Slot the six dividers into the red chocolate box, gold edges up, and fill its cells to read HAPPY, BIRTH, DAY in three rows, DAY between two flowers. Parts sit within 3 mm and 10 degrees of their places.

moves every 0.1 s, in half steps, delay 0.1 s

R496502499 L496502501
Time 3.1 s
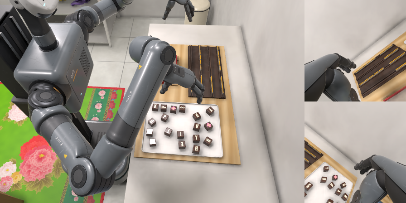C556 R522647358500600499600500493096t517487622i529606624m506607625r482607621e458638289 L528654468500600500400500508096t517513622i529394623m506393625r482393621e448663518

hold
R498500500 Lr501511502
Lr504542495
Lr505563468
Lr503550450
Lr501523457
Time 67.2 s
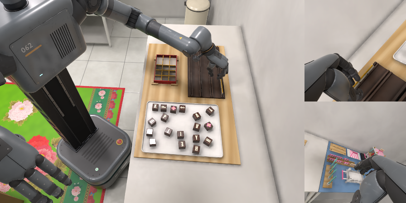C556 R444609285500600498583499444096t517487622i529606623m506607625r482607621e350617277 L578704419500600499402500521017t517470623i525436625m506436625r487460567e473660472

L532522477502474500500
L512518489500488498500
L500510498500496498500
L496504501
hold
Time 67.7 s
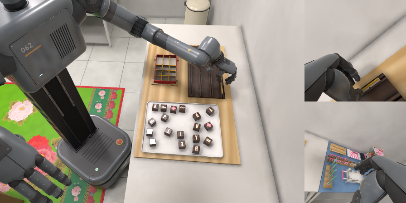C556 R443609285500600498583499444096t517487622i529606623m506607625r482607621e350617277 L583707416500600500400500509017t517470623i525436625m506436625r487460567e476661464

hold
hold
hold
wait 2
L495498497
hold
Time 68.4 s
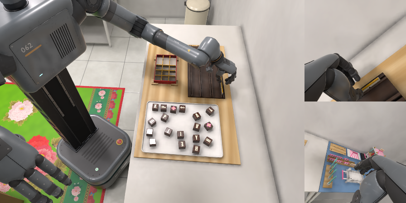C556 R443609285500600498583499444096t517487622i529606623m506607625r482607621e350617277 L583707416500600500400500509017t517470623i525436625m506436625r487460567e476661464

hold
hold
L494504499
L494510501
L492522502
L492530500500498502500
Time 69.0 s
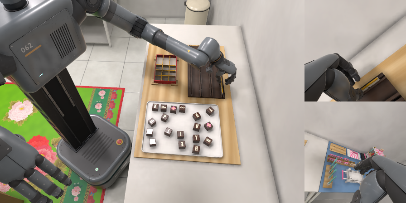C556 R443609285500600498583499444096t517487622i529606623m506607625r482607621e350617277 L583709416500600500400500509017t517470623i525436625m506436625r487460567e476662464

L494526499
L496516499
hold
hold
hold
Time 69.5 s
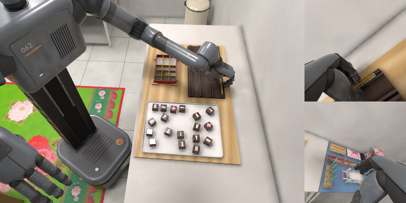C556 R443609285500600498583499444096t517487622i529606623m506607625r482607621e350617277 L582713416499600500400499508017t517470623i525436625m506436625r487460567e475663463

Lt500496500i500505500m500506499
hold
Lt500496500i500505500m500505500
Lt500496500i500505500m500504500
Lt500496500i500505500m500504500
Lt500496500i499505500m500505500
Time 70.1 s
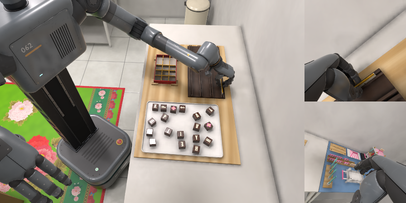C556 R443609285500600498583499444096t517487622i529606623m506607625r482607621e350617277 L582713416499600500400499508005t517464623i524443625m506444624r487460567e475663463

Lt500496500i500505500m500505500
Lt500498499i500502499m500501499
Lt501493498i500503498m500502498r500500498
Lt501488496i500505498m500504497r500500497
Lt501488495i500506497m500505497r500500497
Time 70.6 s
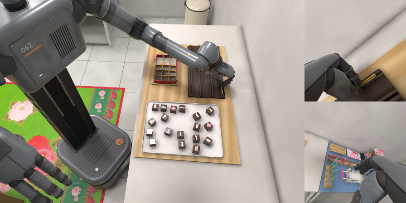C556 R443609285500600498583499444096t517487622i529606623m506607625r482607621e350617277 L582713416499600500400499508000t517462623i524446625m506446624r487460566e476663463

L494496499t501488496i499507497m500506497r500500497
L494488499m500507497r500500497
L496482499r500500497
L490470502500504500500t502489496r500500497
L483454506500508500500
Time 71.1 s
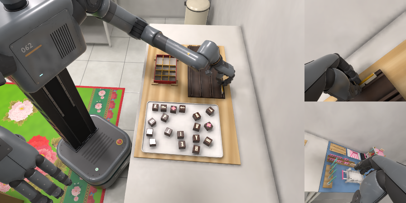C556 R444609285500600498583499444096t517487622i529606623m506607625r482607621e350617277 L582710416499600500400499509000t517461623i524446624m506447624r487459560e476662464

L465454520502520500500m500506497r500499497
L443466537500536500500
L425482549500548500500
L416492555500554500500r500499499
L410500557500558502500
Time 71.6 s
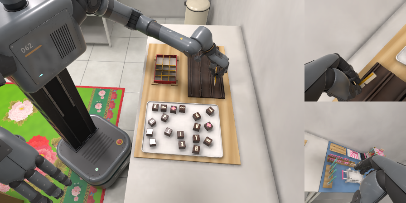C556 R443609285500600498583499444096t517487622i529606623m506607625r482607621e350617277 L569702425500600500407500537000t517461623i524446624m506447624r487458557e464656484

L410502557500560502500
L410502557498558502500
L410502557498558502500
L411502559498558500500
L411500559498558500500
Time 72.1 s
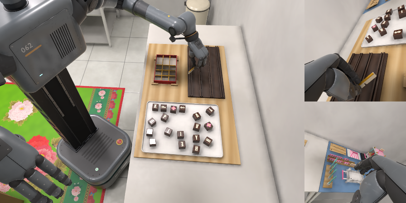C556 R443609285500600498583499444096t517487622i529606623m506607625r482607621e350617277 L546702441500600500440500580000t517461623i524446624m506447624r486458557e448642502

L411502559500558502500
L411502559500558502500
L414506556498556502500
L416514553498554502500
L430520546500544502500
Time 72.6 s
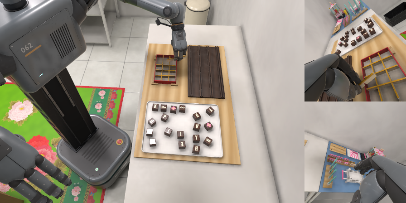C556 R443609285500600498583499444096t517487622i529606623m506607625r482607621e350617277 L522703457501600499493501600000t517461623i524446624m506447624r486458557e436636507

L450526532500530502500
L471526517501518504500
L485520507
L494510501
hold
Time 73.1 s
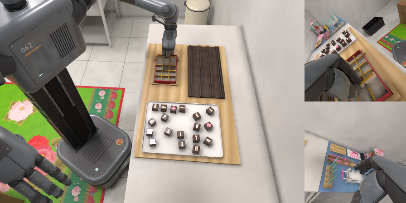C556 R444609285500600498583499444096t517487622i529606623m506607625r482607621e350617277 L515708462499600499509501600000t517461623i524446624m506447624r486458557e434637507

hold
hold
hold
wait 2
L496500499500500498500
L496504501495502497500
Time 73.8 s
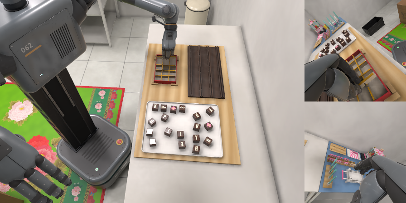C556 R444609285500600498583499444096t517487622i529606623m506607625r482607621e350617277 L515708462500600499509501600000t517461623i524446624m506447624r486458557e434637507

L496510501493506495500
L496512501495506495500
L496512499
L496512499
L496512499
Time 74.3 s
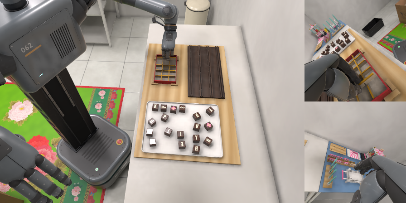C556 R444609285500600498583499444096t517487622i529606623m506607625r482607621e350617277 L515710462502600495512504599000t517461623i524446624m506447624r486458557e434639506

L494512499
L494512499
L496512499
L496510499
L496508499
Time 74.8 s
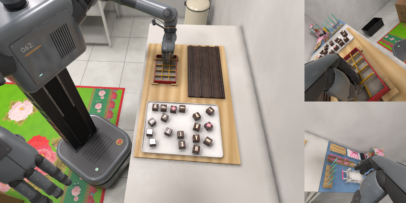C556 R443609285500600498583499444096t517487622i529606623m506607625r482607621e350617277 L515713462502600496512504599000t517461623i524446624m506447624r486458557e434640506

hold
hold
hold
Lt501491497i500505498m500504498
Lt500497499i500502499m500501499
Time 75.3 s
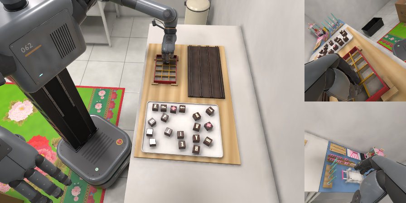C556 R443609285500600498583499444096t517487622i529606623m506607625r482607621e350617277 L515714462502600496512504599000t517461623i524446624m506447624r486458557e434640506

Lt500501500i500499500m500499500
L496498499t500501500i500499500m500499500
L496494499t500502500i500498500m500498500
L496486499t500502500i500498500m500498500
L496474499502500502500t500506500i501494500m500493500r500501502
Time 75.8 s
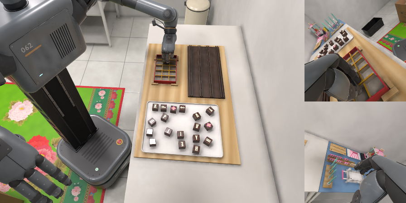C556 R443609285500600498583499444096t517487622i529606623m506607625r482607621e350617277 L515712462502600496512504599004t517464623i524444624m506444624r486458557e434640506

L495466497505500503500i501493500m500493500r500501505
L495472497505500503500r500502506
L496484499504500501500t500502500r500501506
L496494499m500499500r500501505
Lr500500503
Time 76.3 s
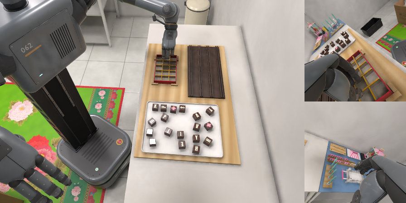C556 R443609285500600498583499444096t517487622i529606623m506607625r482607621e350617277 L515706462501600499512501599016t517469623i525437624m506437624r487460564e434637507

Lr500500502
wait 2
Lt500505502i501494502m500503498
Lt500518503i502480503m500514486
Lt500531501i503468501m500518470
Lt500536497i503467497m500514460
